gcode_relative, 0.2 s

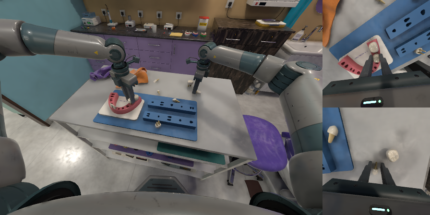R 706 -203 19, 0 0 -100, 92 -39 0, 33. L 538 192 83, -1 -1 -100, -53 -85 1, 25. Base. Camera 133 4 517, 63 3 -77, 5 -100 0

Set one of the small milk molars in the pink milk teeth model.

T1 G91 G1 X0.5 Y-0.1 Z-1.7
T2 G91 G1 X-0.3 Y0.0 Z-7.6 A0.0 B0.0 C0.0 S0.0
